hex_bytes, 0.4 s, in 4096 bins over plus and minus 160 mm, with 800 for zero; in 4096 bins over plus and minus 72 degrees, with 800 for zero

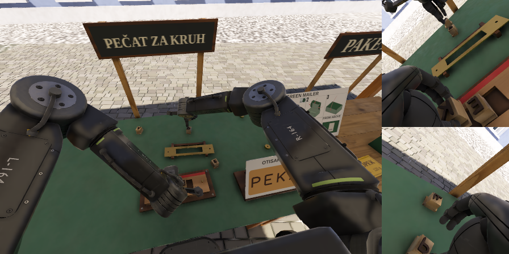R -12 528 537, 0 100 0, 19 0 98, 42, tips 13 13 104, 20 67 105, 5 68 105, -8 34 56, -18 33 50. L -59 524 210, 0 100 3, 19 3 -98, 23, tips 12 -21 104, 20 -57 105, 5 -57 105, -9 -36 47, -19 -35 42. Base. Camera 608, 0 73 69, 100 0 0

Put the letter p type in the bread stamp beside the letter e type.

80080B9C18008008007FE8017AB80180080880080F81580080180380E80180081481A8158D887980A800E6B80C7FF7FF800800800800800800800800800800800800800800800
